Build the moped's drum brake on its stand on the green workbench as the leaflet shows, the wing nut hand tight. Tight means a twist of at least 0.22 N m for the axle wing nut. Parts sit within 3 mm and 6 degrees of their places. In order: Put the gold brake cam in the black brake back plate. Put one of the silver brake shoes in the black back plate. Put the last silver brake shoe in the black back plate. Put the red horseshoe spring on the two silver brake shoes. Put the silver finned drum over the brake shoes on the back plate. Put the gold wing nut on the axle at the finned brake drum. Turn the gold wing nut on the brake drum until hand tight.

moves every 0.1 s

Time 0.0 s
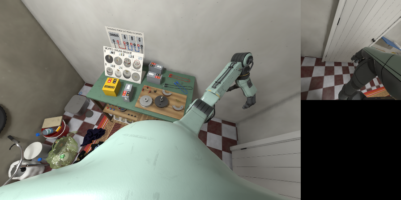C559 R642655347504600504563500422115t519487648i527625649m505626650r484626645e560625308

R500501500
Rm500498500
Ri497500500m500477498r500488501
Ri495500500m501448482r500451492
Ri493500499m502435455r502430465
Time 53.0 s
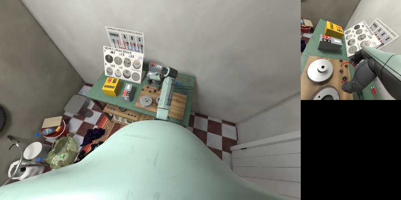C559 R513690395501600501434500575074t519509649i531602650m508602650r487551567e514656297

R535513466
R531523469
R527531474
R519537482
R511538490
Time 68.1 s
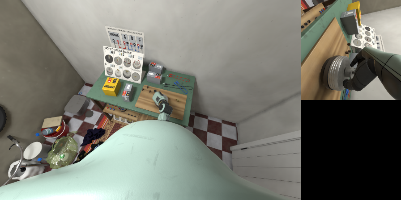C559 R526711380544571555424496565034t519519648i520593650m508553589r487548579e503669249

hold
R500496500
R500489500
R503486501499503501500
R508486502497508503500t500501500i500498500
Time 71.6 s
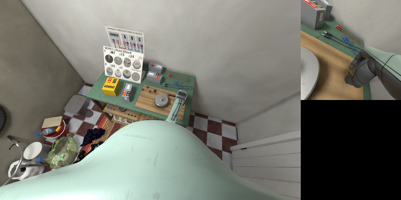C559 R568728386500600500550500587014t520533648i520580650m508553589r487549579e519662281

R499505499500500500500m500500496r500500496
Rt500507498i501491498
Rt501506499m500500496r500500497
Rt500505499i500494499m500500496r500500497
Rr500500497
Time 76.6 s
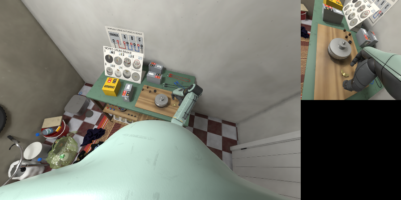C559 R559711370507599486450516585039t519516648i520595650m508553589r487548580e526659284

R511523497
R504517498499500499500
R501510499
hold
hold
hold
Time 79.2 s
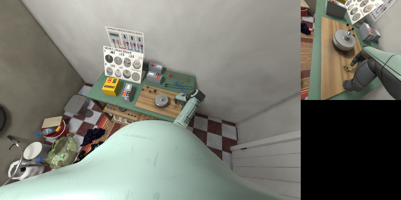C559 R564716364509598485450517585039t519516648i520596650m508553589r487548580e527660280

R500495500
R500500500
hold
hold
R499502504503500501500t500505500i500497500
R498501508506499503500t500508500i500493500
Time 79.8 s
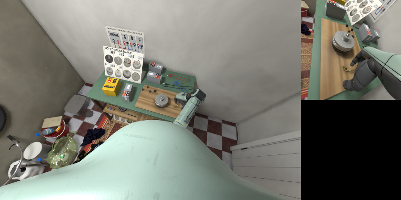C559 R564715364508599487450516585038t519517648i520595650m508553589r487548580e527660281

R497502511508498505500t500511500i500490500
R497504513509499506500t500501500i500497500
R498509509507499505500t500503500i500497500m500500499r500500499
R499512505504499502500t500498500m500500501r500501500
R499509502502500501500t500503500i500495500r500500501
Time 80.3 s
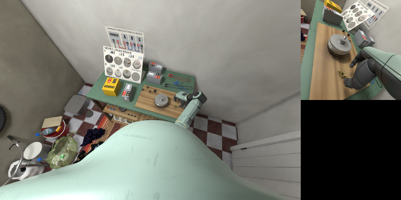C559 R563717370500600499447501585027t519524648i520587650m508553589r487548579e529660281

Rt500504500i500495500m500500501r500500501
hold
Rt500504500
R500505500t500502500i500496500m500500499r500500499
R498511499i499500500m499500500
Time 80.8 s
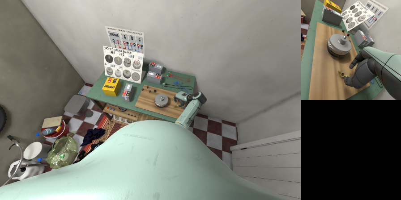C559 R563718370500600500447500585019t519529648i520582650m508552590r487548580e529660280

R496517498t500501500i500498500
R496522498i500502500
R497524498i500499500
R498521499i500498500
R499515499t500504499i500494499m500500498r500500499
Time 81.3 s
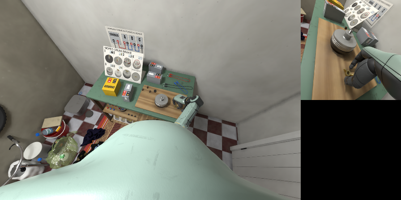C559 R561727369500600500447500585018t520530648i520581650m507552590r487548579e528660280

R500509500t500501500i500499500m501500500r500500501
R500506499500500499500i500499500r500500501
Rt500503500i500495499m500500499r500500499
Rt501506499i501493498m500500496r500500496
Rt501508499i502490498
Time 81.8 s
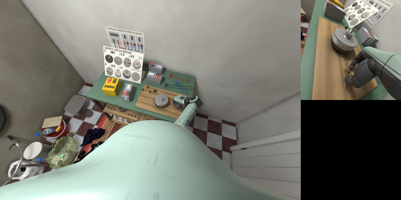C559 R561728370500600500447500585013t520534648i520578650m508552588r487548578e528660280

Rt500507499i501490498m500500496r500500496
Rt500506499m500500496r500500497
Rt500506499i500494499m500500496r500500497
Rt501507499i501494499m500500496r500500497
R500505500i501493499m500500496r500501497
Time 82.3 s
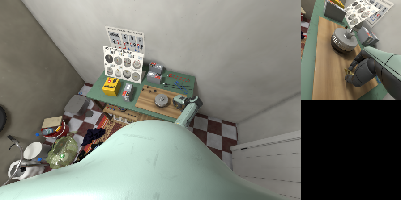C559 R561728369500600500447500585007t520536648i521572649m508552581r487548573e528660280

Rt500508498m500500496r500501497
Rt500509498i501492498m500500497r500501497
hold
Rm500501498r500501498
R500504500
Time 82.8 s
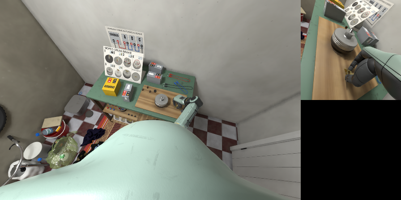C559 R561728369500600500447500585007t520537648i521572649m508553576r487550568e528660280

R500497500
R500488500t501509498r499502499
R499476500
R497467500
R493459502
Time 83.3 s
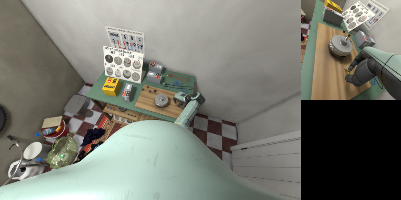C559 R560715369501600500447500585007t520537648i521572649m508554576r486552567e527661279

R488455505
R478457508
R468465511
R458479514
R453492516
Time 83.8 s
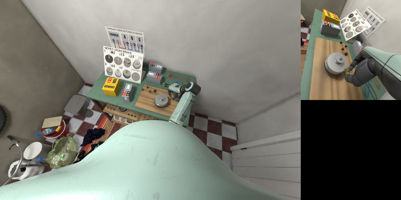C559 R543695375501600500447501585007t520537648i521572649m508554576r486552567e522661281

R453501515500501501500
R458506513
R472510509
R486512505
R495510502
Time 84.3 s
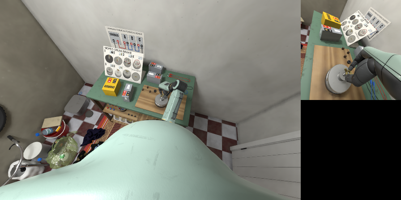C559 R528698380500600499448501585007t520537648i521572649m508554576r486552567e516662281

hold
hold
hold
R499504500499500499500
R498506501498500498500
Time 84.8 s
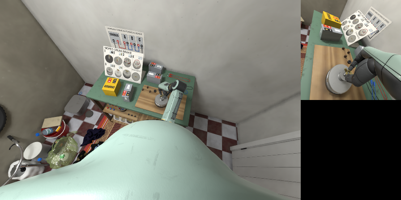C559 R527699381501600499448502585007t520537648i521572649m508554576r486552567e516662280

R498508501498500498500
R499508501499500498500
R500508500
R500509500
R500510500
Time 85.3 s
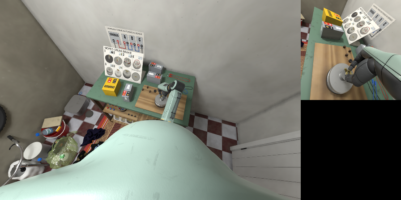C559 R527702381503600497448504585007t520537648i521572649m508554576r486552567e515662281

R500509500
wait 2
Rt501505499i501496499
Rt501500500i500499500
Rt500499500i500501500
hold
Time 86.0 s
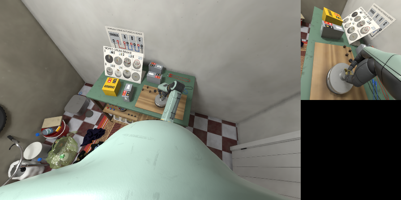C559 R527703381503600497448504585009t520535649i521572650m508554576r486552567e515663281

R500505500t500499500i500501500
Ri500502500
Rt500495500i499506500m500500501r500500501
Rt499491500i498510500m500500502r500498505
Rt499489500i498513501m500499509r501497508
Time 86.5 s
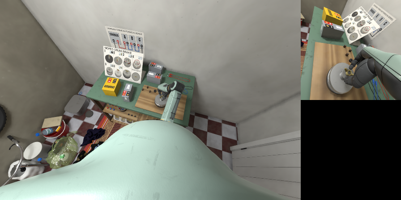C559 R527703381503600497448504585020t520528649i520580650m508553577r486551570e515663280

Rt500491500i499512501m500499506r501497508
Rt500495500m500500507r500498507
Ri500504500m499500506r500499505
Rm499500506
hold
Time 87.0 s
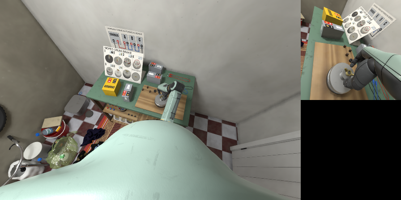C559 R527704381503600497448504585031t519521649i520591650m508552588r487548579e515663280

Rm500500502
hold
R506501499500501500500
R517496497500502500500
R522495493500503500500
R519499488500504500500
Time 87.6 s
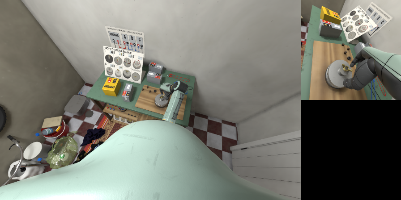C559 R533701379503600497450504587031t519521649i520591650m508552589r487548579e517662280

R513503483500505500500
R506504480499504500500
R500503480499504500500
R494504481500504500500i500497499
R488504484500504500500i500496499
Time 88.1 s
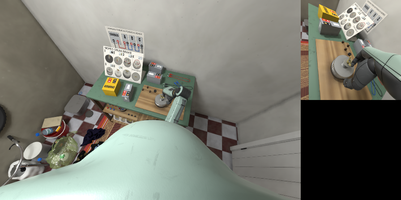C559 R535701369503600498458503591033t519521649i519594650m508552590r487548579e514665271

R481503489500504500500i501495499
R478503497500503500500
R479504504499503500500i501497500
R483504512499504500500
R488504517500504500500i500501501
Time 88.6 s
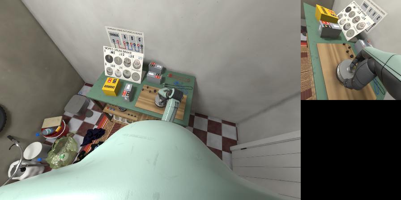C559 R526701369502600497465504594029t519521649i520587649m508552589r487548579e510667267

R496504519501503500500i500503501
R504503519500503500500i499504501
R511503516500504500500i499504501
R515503510501504500500i499504500
R518503503501505500500i499504500
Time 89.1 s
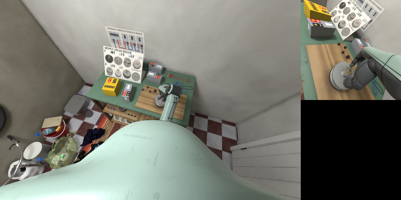C559 R528702377502600497472504596031t519521649i520590651m508552590r487548579e512665273

R519503496501505500500
R515503489500504500500
R510503483500504500500
R502503481500504500500i499498499
R495504480500504500500i500496499
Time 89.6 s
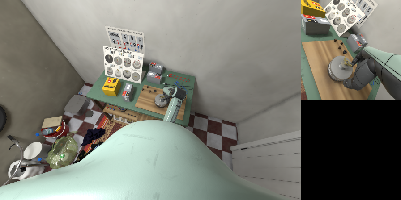C559 R534702371501600497480503598033t519521649i519595650m508552590r487548579e511666268

R489504483500504500500i500495499
R483503488500504500500i501494500
R480503495500504500500i501494500
R478504502500504500500i501495500
R481504509500503500500i501496500
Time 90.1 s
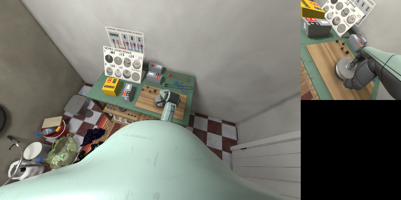C559 R526702367501600498489502599030t519521649i519589650m508552589r487548579e506668260

R486504516500503500500
R493503520500504500500i500501500
R500503520500504500500i500503501
R508504517500503500500i500504501
R514503512500503500500i499505501
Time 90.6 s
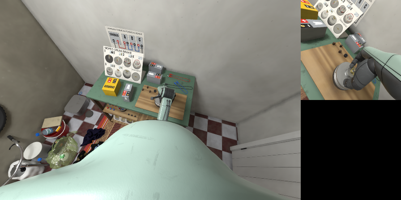C559 R524702376501600497495503600029t519521649i520587650m508552589r487548579e508667267

R518503505500504500500i499505500
R519503499501505500500
R516503491501505500500
R512503484500504500500
R505503481500504500500
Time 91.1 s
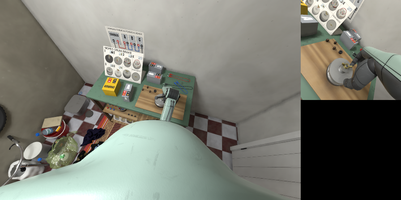C559 R532702374500600498503502600033t519521649i520594650m508552590r487548579e509667266

R497504481500504500500
R491504483500504500500i499497500
R484503486500504500500i500495499
R480503493500504500500i500494499
R479504500500504500500i501493499
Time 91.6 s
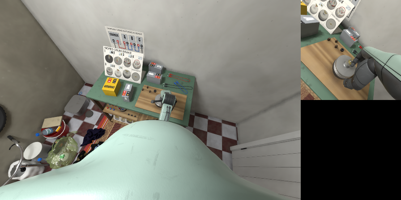C559 R527702366500600499511501599032t519521649i519593650m508552590r487548579e505668257

R480504508500504500500
R484504514500503500500
R491503519500503500500
R498503521500504500500i500501501
R506503519500504500500i500502501
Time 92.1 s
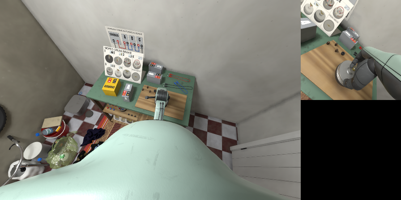C559 R520703374500600499519501598029t519521649i520586649m508552589r487548579e505668262

R512504514500503500500i500504501
R517504508500504500500
R519503501501504500500i499504501
R517503493501504500500i499504500
R513503486500504500500i499503500
